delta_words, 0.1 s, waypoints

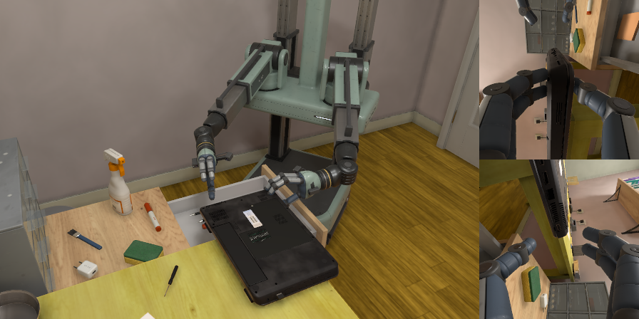R -82 734 982, 13 11 -99, -11 -99 -12, 58, tips 0 -38 145, 12 37 146, -12 37 146. L 97 744 953, -94 11 -33, 10 99 4, 24, tips 0 21 146, 12 -20 146, -12 -20 144. Camera 1000, 0 55 84, 100 -1 0

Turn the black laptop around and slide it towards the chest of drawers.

R right 13 down 3 near 32 tipnear 1 tipleft 7 open 1t500500500i500500500m500500500 L left 1 away 2 cw 1 tipright 1 close 14t500461477i500530486m500528490
